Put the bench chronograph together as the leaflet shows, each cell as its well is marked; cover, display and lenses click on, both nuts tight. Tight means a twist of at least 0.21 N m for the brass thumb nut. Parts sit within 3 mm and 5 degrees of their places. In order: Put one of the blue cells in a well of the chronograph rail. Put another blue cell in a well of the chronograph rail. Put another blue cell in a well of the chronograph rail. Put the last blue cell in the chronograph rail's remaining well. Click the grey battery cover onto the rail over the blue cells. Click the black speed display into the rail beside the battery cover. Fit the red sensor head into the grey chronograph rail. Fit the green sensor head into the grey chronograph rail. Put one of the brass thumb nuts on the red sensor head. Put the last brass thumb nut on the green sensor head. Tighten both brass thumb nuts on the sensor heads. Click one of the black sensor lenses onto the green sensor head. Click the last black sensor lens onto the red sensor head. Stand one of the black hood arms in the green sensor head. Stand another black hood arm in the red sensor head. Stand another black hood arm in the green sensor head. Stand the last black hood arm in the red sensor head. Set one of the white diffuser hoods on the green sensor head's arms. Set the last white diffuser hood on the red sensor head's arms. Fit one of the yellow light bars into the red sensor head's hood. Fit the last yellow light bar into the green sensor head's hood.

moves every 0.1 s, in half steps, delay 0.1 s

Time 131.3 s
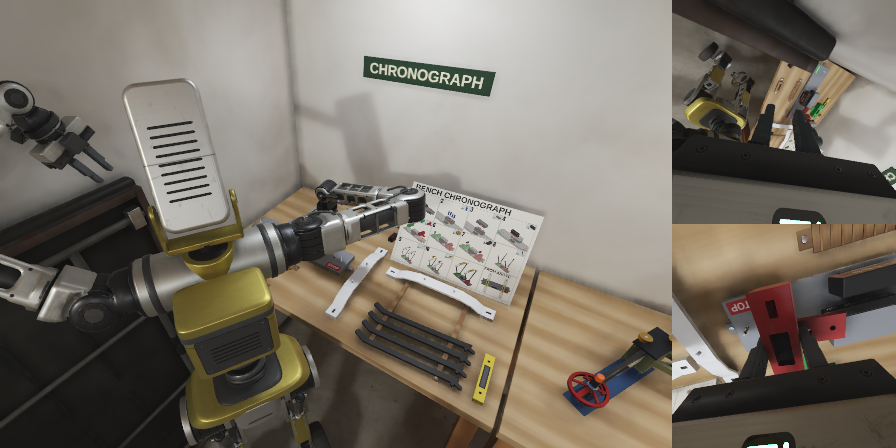C539 R485707481496600505417494555041e544638438 L358606422527591530531462587026e323589345

R498546487481496484500
R498552487481496484500
R501556487
R501560487
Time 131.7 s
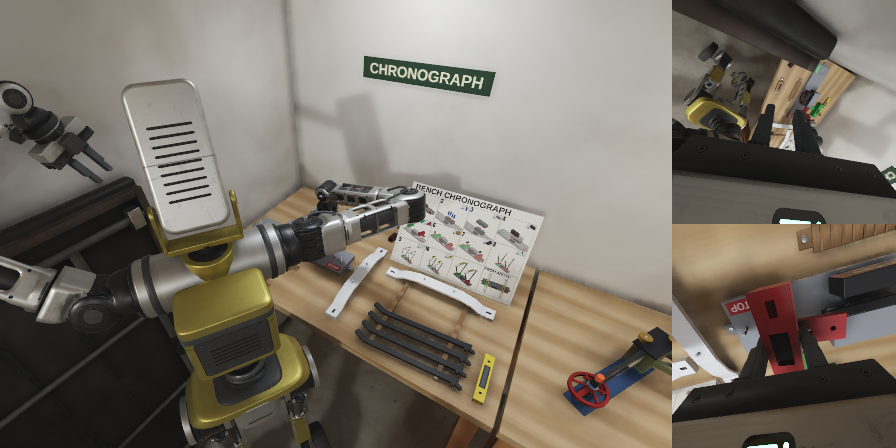C539 R485708481496600506417493555042e544638438 L358606421527591531531461587026e323589345

R501556492480498480490
R501556492479498481490
R501556492478498479490
hold
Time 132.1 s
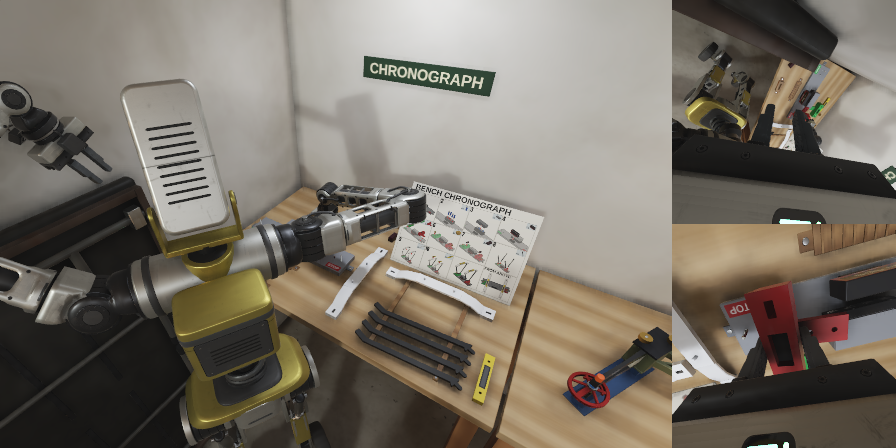C539 R484709481494600506416491554043e544638437 L358606421527591531531461587026e323589345

hold
hold
hold
R501538492
R501520492
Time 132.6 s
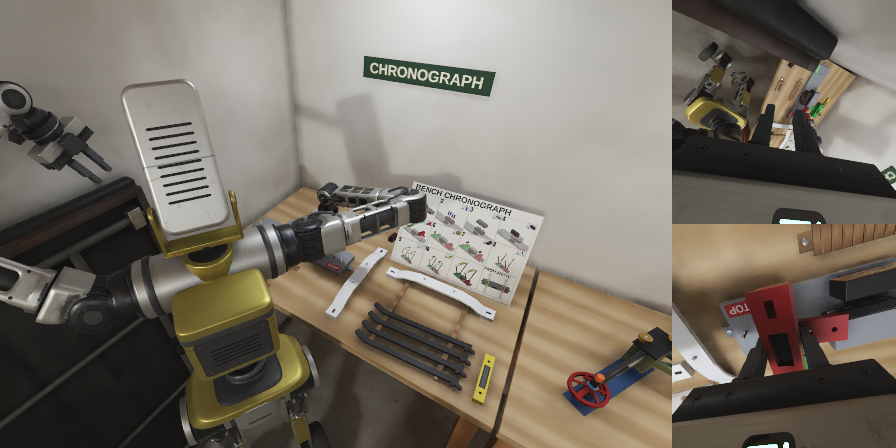C539 R484709481494600506416491554043e544638437 L358606421527591531531461587026e323589345

R500504493
R500488493
R500478493
R502472499
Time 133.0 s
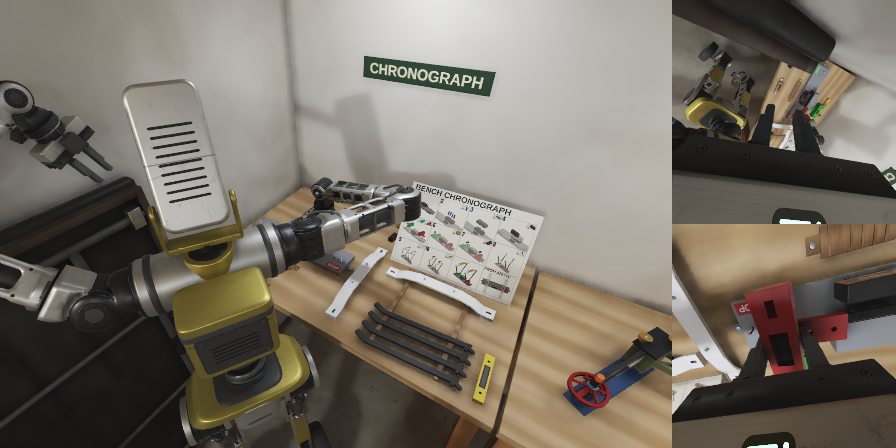C539 R484706480503600497416504553042e542640441 L357606422527591530531462587026e323589345

R503482500500500500490
R501492502500500500490
R498498501500500500490
R498500501500500500490
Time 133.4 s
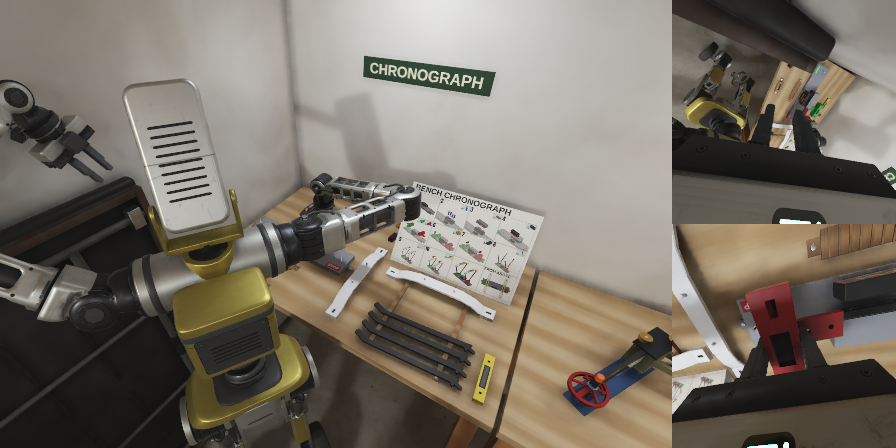C539 R484703480503600496415505553040e542639441 L357606422527591530531462587026e323589345

hold
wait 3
R500496500500502500500
R500478500500510500500
R500458500502520499500
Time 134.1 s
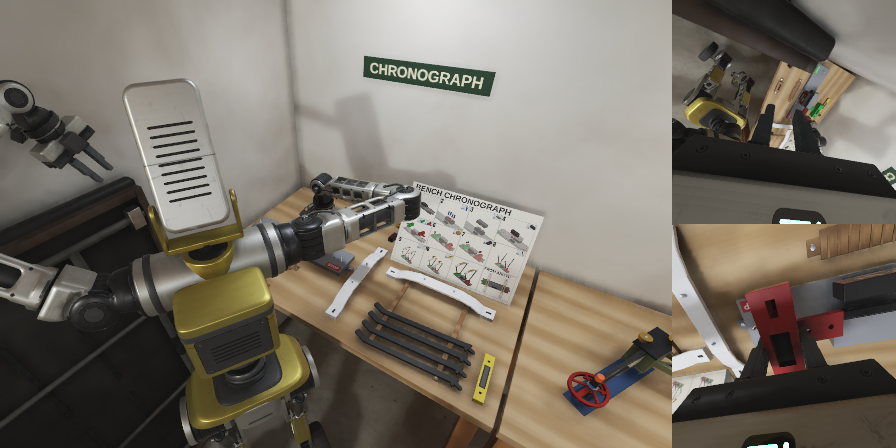C539 R484703480503600496416505554040e542639441 L357606422527591530531462587026e323589345

R500462500502540499500
R500476500503560498500
R501484502503570498500
R501488502504572499500
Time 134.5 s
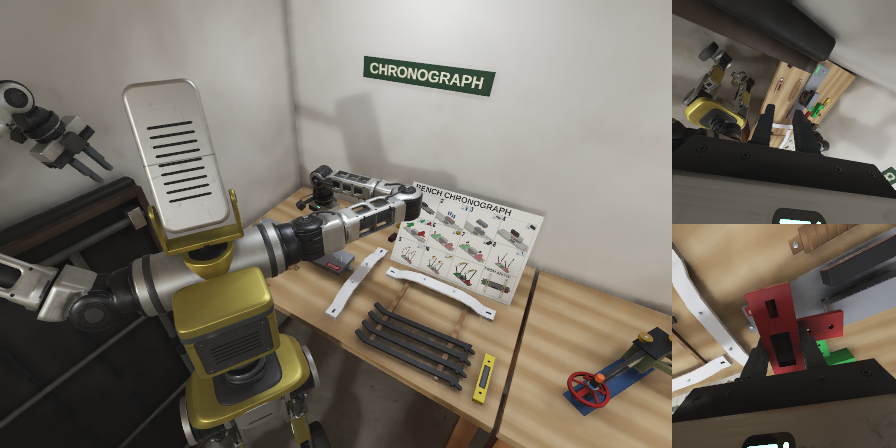C539 R484696480503600497435505576040e542638441 L357606422527591530531462587026e323589345

R501494502504572499500
R501500502502570499500
R501508502502570499500
R498514501504572499500
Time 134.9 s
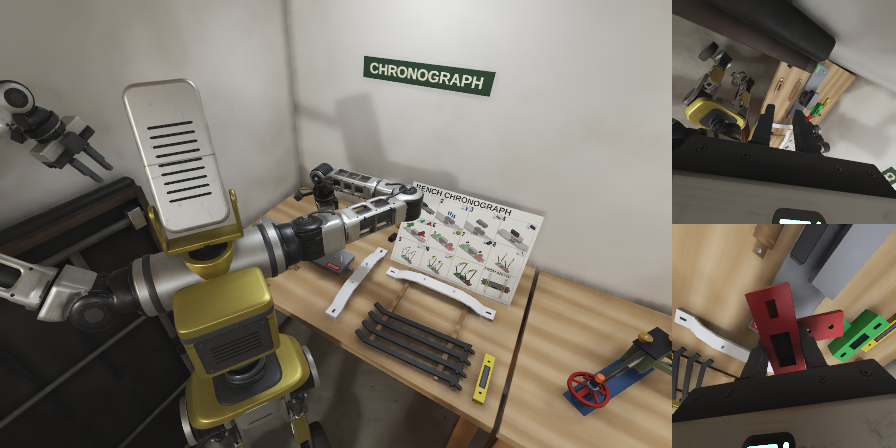C539 R485694480503600498483503598040e543638440 L357606422527591530531462587026e323589345

R498516501504572499500
R500516500503570500500
R500514500503570500500
R500514500502572499500
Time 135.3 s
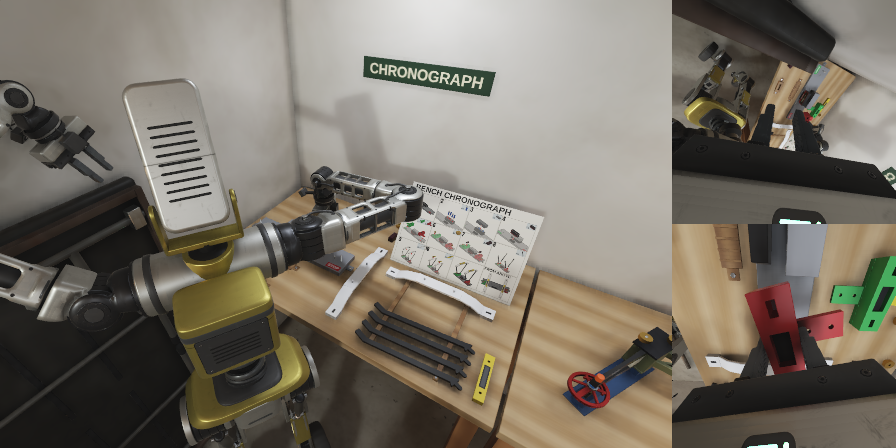C539 R485697480502600499535500594040e543638440 L357606422527591530531462587026e323589345

R501514502502572499500
R501516502503572500500
R500516500503572500500
R500514500503570500500
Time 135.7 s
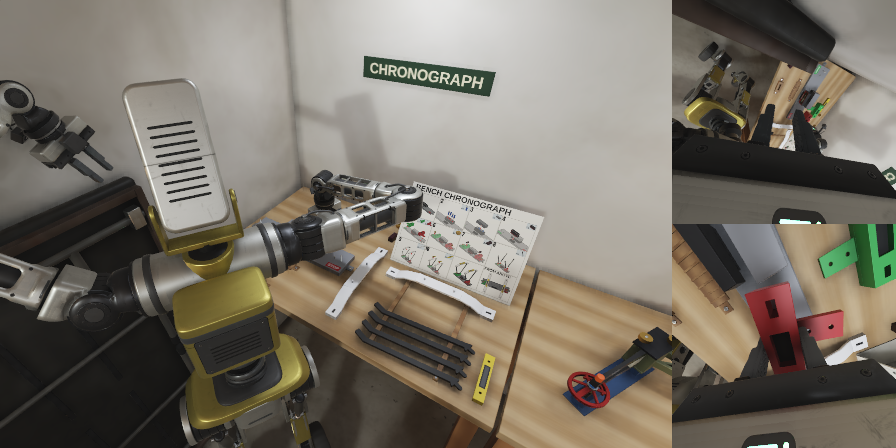C539 R485701480502600499579499562040e543639440 L357606422527591530531462587026e323589345

R498514501503570500500
R500516500503572500500
R500516500503572500500
R500514500501572502500
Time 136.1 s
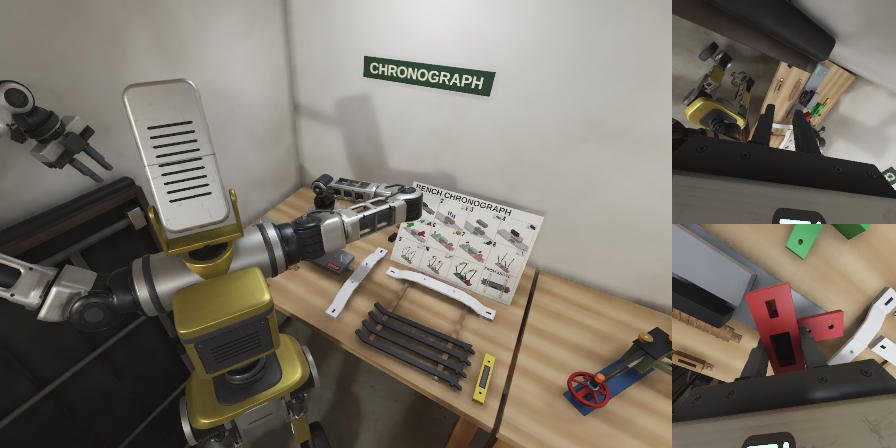C539 R485704481501600500599499513040e543639440 L357606422527591530531462587026e323589345

R500514500501572502500
R500516500501568502500
R500522500501554502500
R500524500501538502500
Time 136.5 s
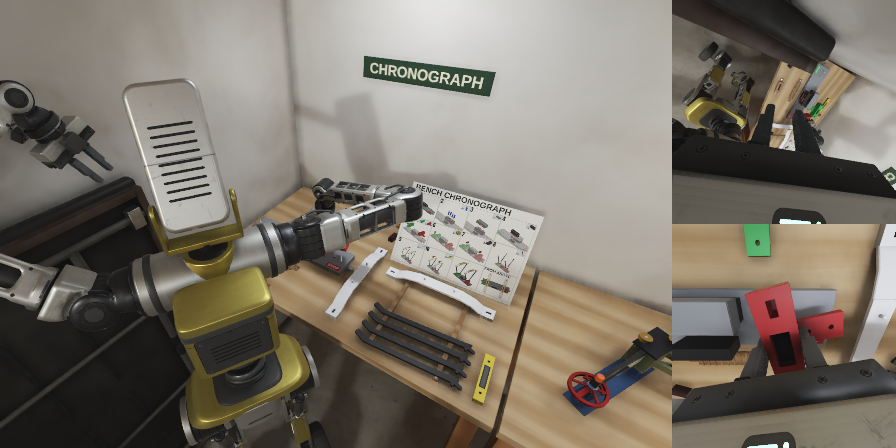C539 R485707480501600501592500461040e543639440 L357606422527591530531462587026e323589345

R500516500500520500500
hold
hold
hold
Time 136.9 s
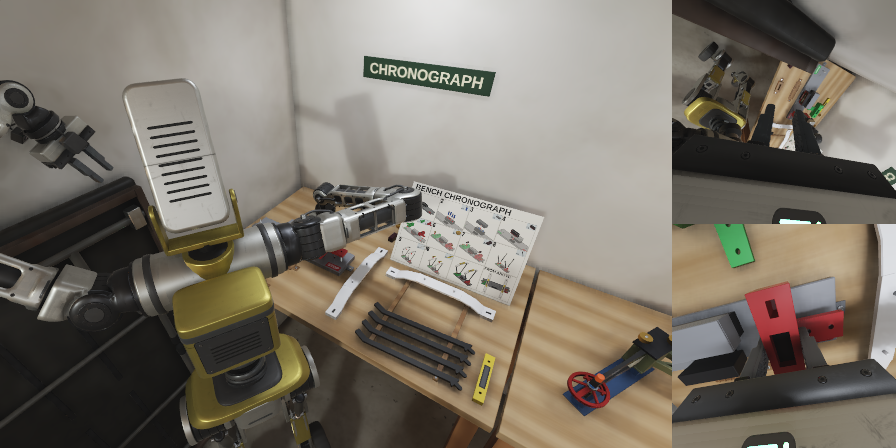C539 R485711481500600501584500445040e542640440 L357606422527591530531462587026e323589345

hold
R500504500
R500508500
R499510498
R499512498
R500520500
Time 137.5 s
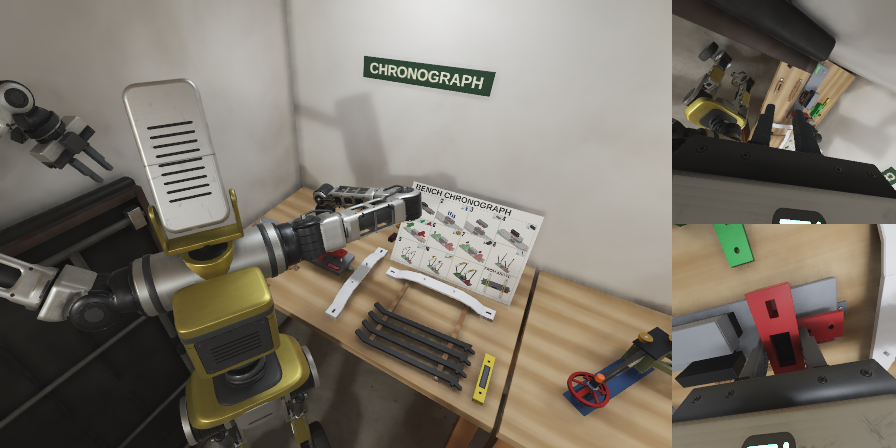C539 R485712480500600501584500445040e542640441 L357606422527591530531462587026e323589345

R500530500
R500532500
R500528500
R500516500
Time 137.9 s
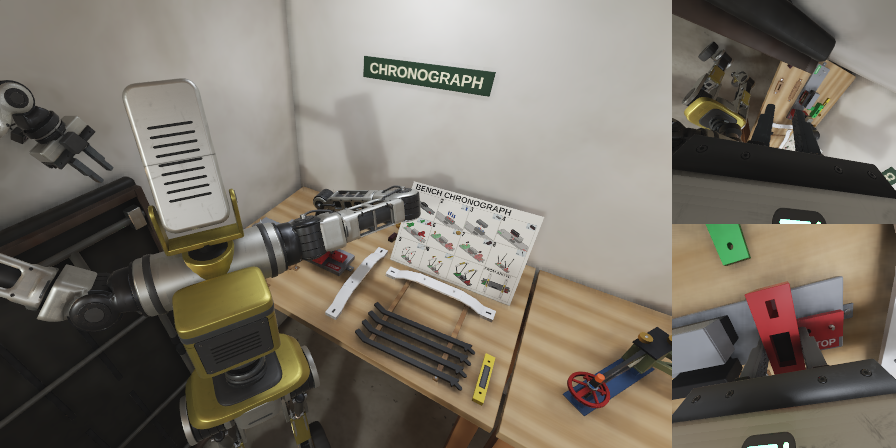C539 R485718480500600501584500445040e541641442 L357606422527591530531462587026e323589345

hold
R500500500
hold
R500500500500500500510
hold
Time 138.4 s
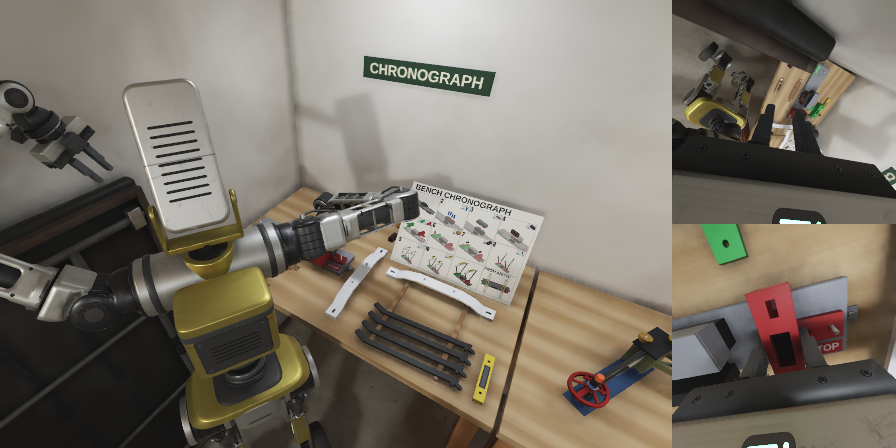C539 R485720480501600501584500445040e541642442 L357606422527591530531462587026e323589345

hold
hold
R500496500
R500476500
R501452502502498499500
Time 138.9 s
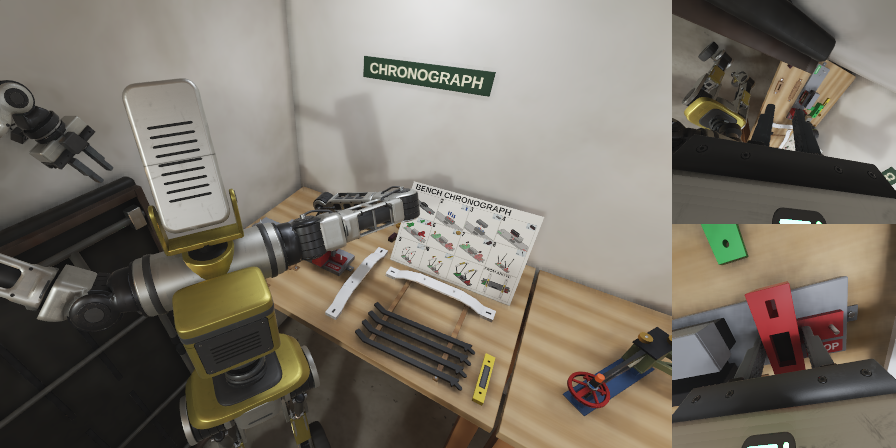C539 R485720480500600501584500445050e541641442 L357606422527591530531462587026e323589345

R504444512500484500500
R510446527500470500508
R517458544500452500500
R522470558499438498500
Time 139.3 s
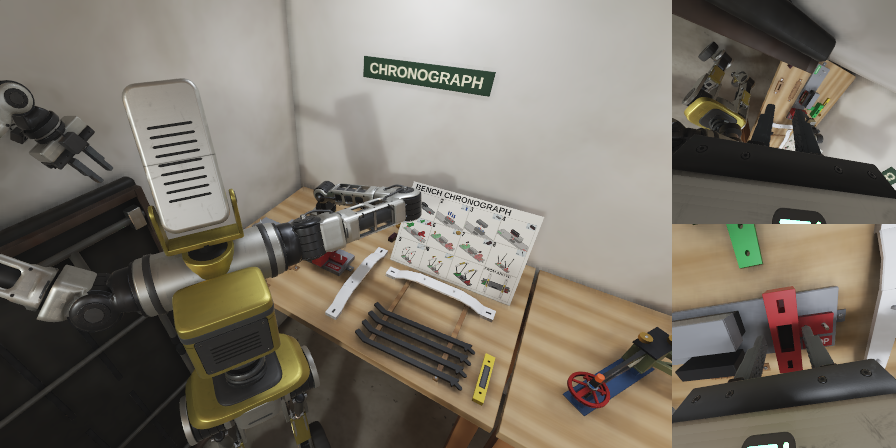C539 R486709483500600502589500455057e542640441 L357606422527591530531462587026e323589345

R522480565499432498500
R523488567499432498500
R526494567500432500500
R527498569500432500500
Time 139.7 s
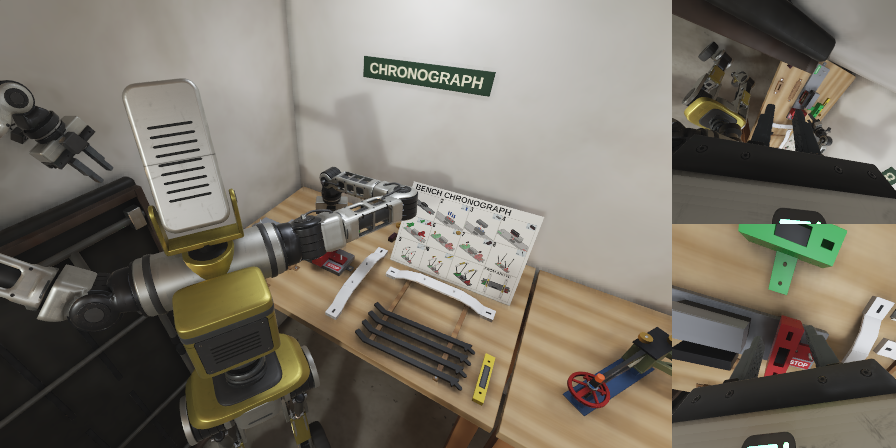C539 R491704497501600501600499502058e540641445 L357606422527591530531462587026e323589345

R526504567500430500500
R523510567500430500500
R523516567500432500500
R524520564502434499500e468510535
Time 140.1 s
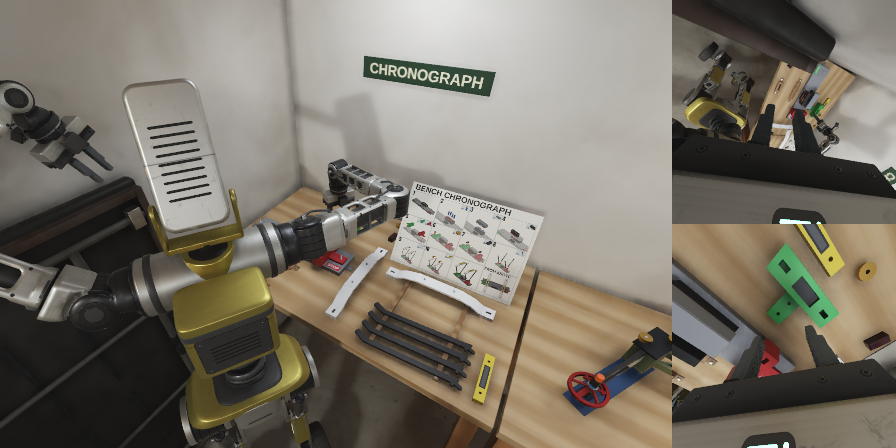C539 R496705511500600500586500551058e535644451 L357606422527591530531462587026e323589345

R521522554502442499500e473508527
R516520540502452499500e478506521
R510514520500472500500
R503504508
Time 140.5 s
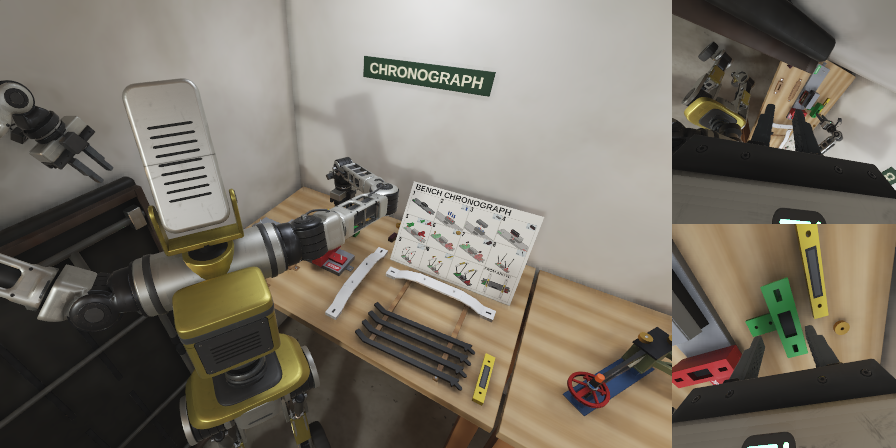C539 R500709523500600500557500582058e529646457 L357606422527591530531462587026e323589345

hold
hold
R500518500
R500538500
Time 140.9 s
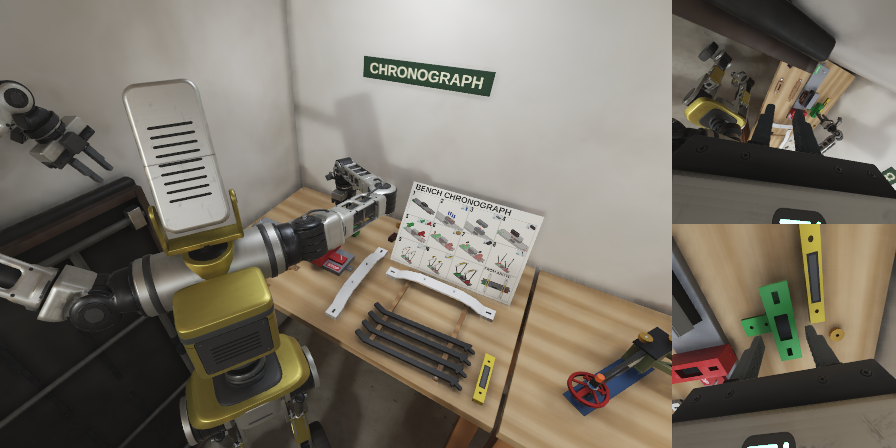C539 R501710524500600500554500584058e528646458 L357606422527591530531462587026e323589345

R499548498
R500548500
R500544500
R499538498
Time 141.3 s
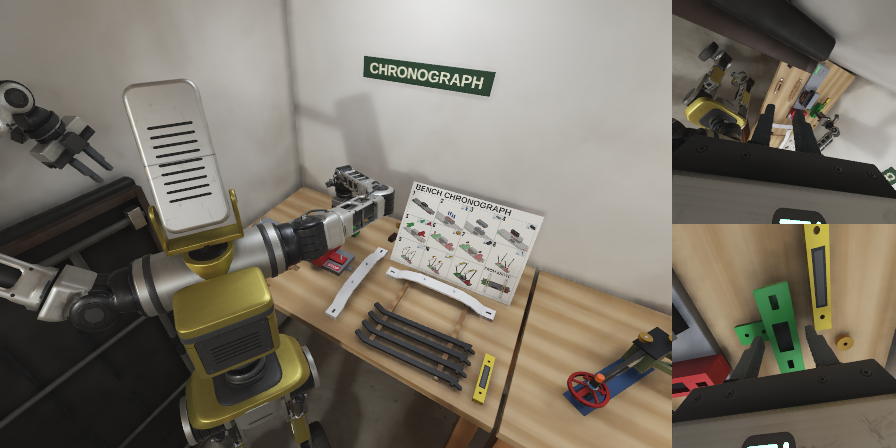C539 R501719524500600500554500584058e527649458 L357606422527591530531462587026e323589345

R500522497
R500506500502500499460
R500500500502500499460
R500500500500500500460
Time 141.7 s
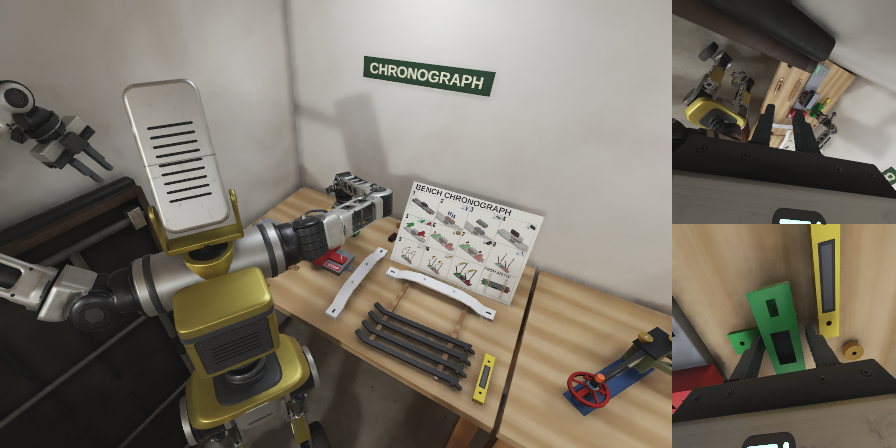C539 R501724524500600500554500584052e526651459 L357606422527591530531462587026e323589345

R502500499500500500490
R500500500500500500490
R500500500500500500490
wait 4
R500474500
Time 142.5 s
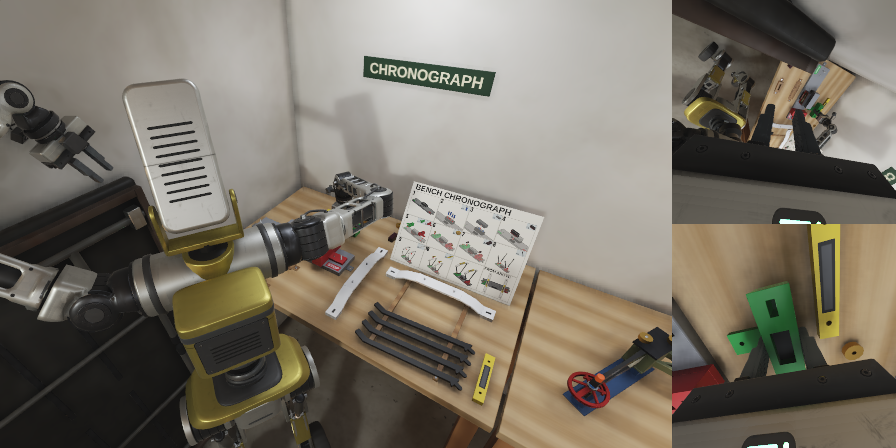C539 R501724524500600501554499584039e526651459 L357606422527591530531462587026e323589345

R498444501500502500500
R487420499500516500500
R469412498500532500500
R445412495500548500500
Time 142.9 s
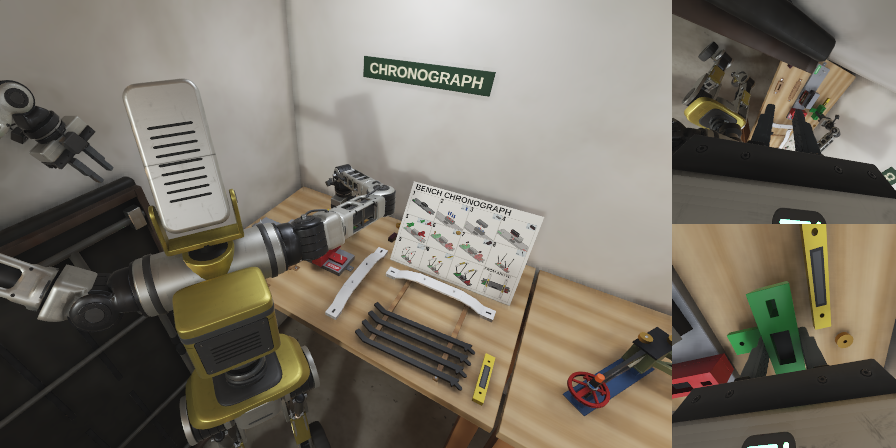C539 R500714524500600501558500582039e528648458 L357606422527591530531462587026e323589345

R421420492500558500500
R403438491498560501500
R393454491498562501500
R387470490500562500500
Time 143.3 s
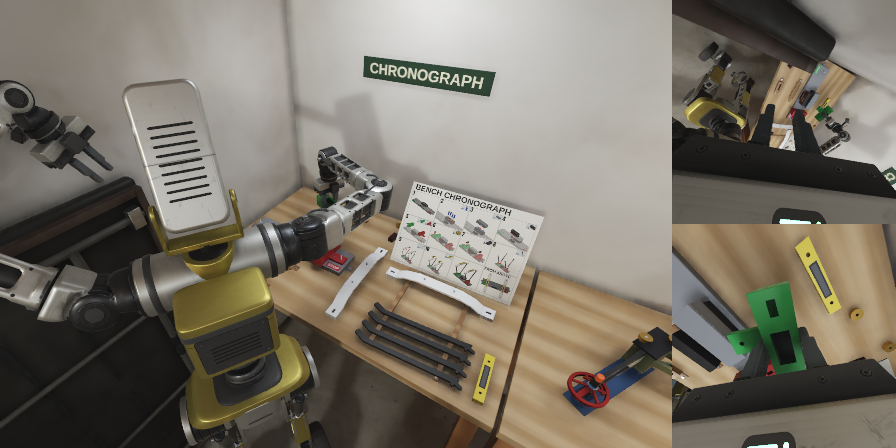C539 R484697522500600501585500553039e523645462 L357606422527591530531462587026e323589345

R384480489500562500500
R383494490500564500500
R383508490500564500500e426506533
R386522488500562500500e425506529
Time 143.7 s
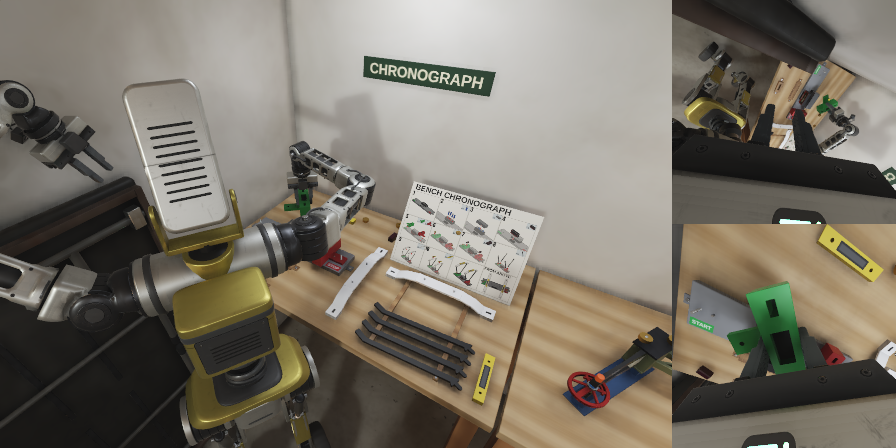C539 R459693520500600500600500509039e510646470 L357606422527591530531462587026e323589345

R390534490501562502500
R403550491501560502500
R420560491498556501500
R449558494500540500500
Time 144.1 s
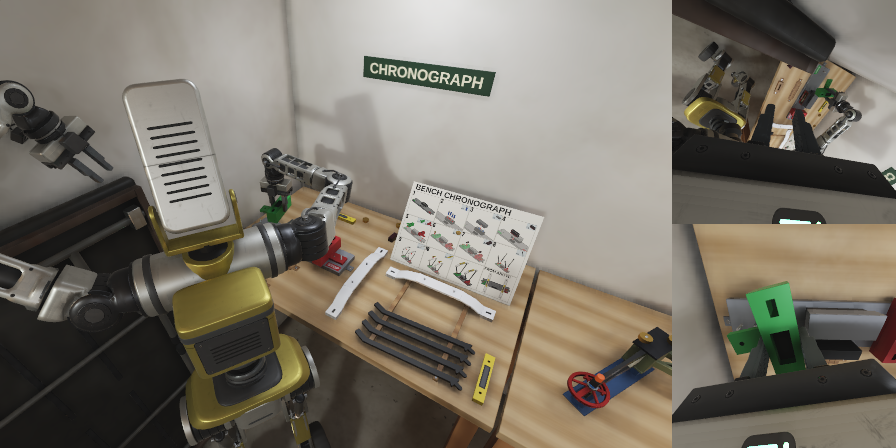C539 R435700518500600500593500464039e493649475 L357606422527591530531462587026e323589345

R476546497500522500500
R493524500
R497508500501502502500
hold
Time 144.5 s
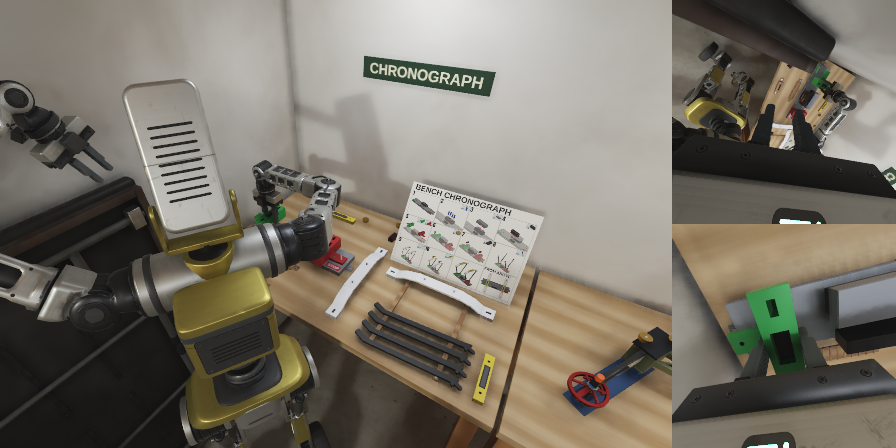C539 R428710517501600500584499446039e486653476 L357606422527591530531462587026e323589345

hold
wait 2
R502502499
R502506499499500498500
R500510500
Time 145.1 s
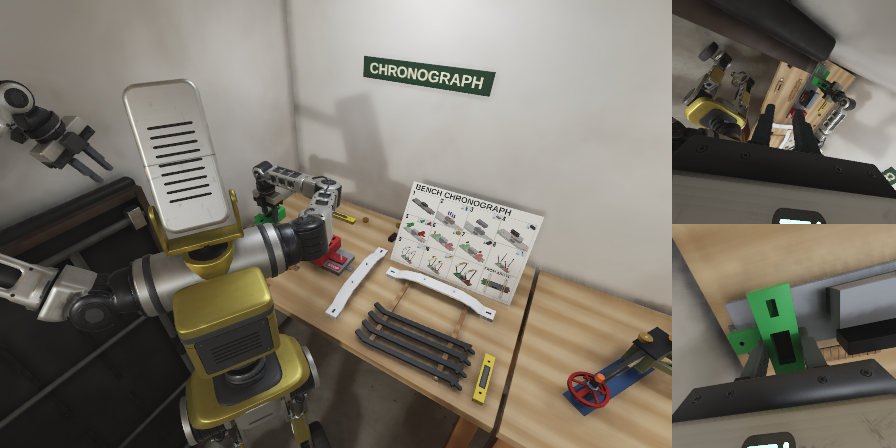C539 R428710517500600500584500445039e487654475 L357606422527591530531462587026e323589345

R497512500
R500520500
R502528499
R500532500
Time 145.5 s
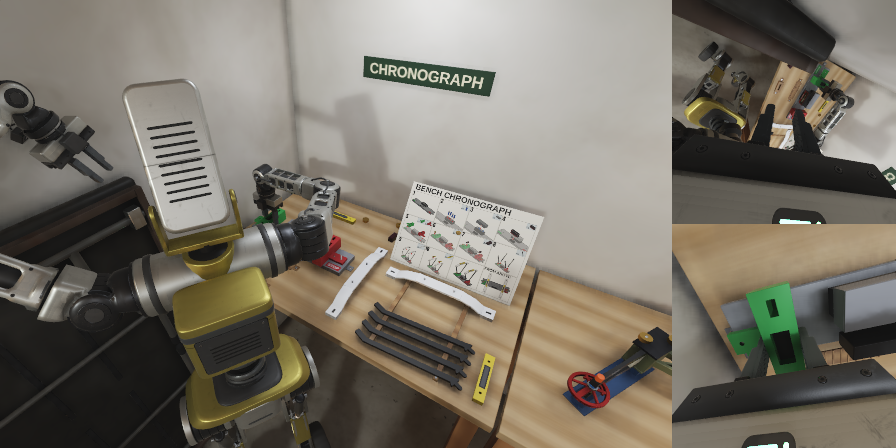C539 R428714517501600500584499445039e486655475 L357606422527591530531462587026e323589345

R500530500
R500518500
hold
hold
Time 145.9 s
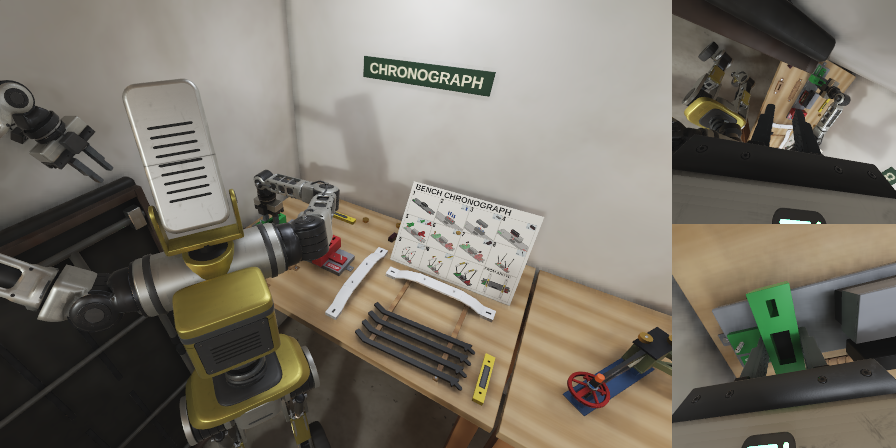C539 R428719517501600500584499446039e485657475 L357606422527591530531462587026e323589345

hold
hold
R500500500500500500510
R500500500500500500508
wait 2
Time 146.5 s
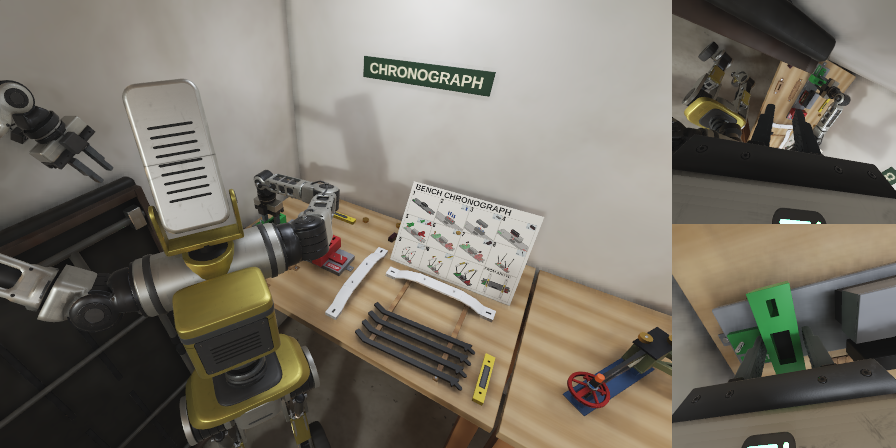C539 R428719517501600500584499446048e485657475 L357606422527591530531462587026e323589345

R500486500
R500462500
R511440502502494499500
R527432503499484496500
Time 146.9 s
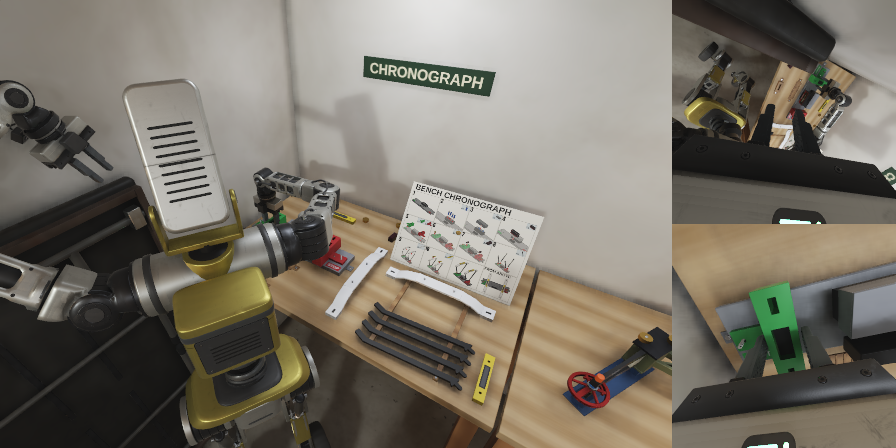C539 R428716517501600500584499445047e486656475 L357606422527591530531462587026e323589345

R555434505497470492495
R586442507497456490500
R609452508496448488500
R617464510494444485500
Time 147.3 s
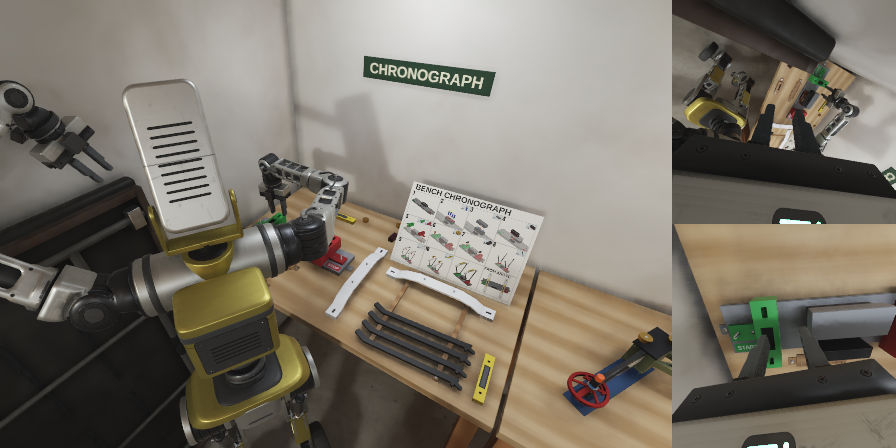C539 R439702518506600500593495465042e494649475 L357606422527591530531462587026e323589345

R620472510492444486500
R621480512491444487500
R624486512490444485500
R623490511487444485500
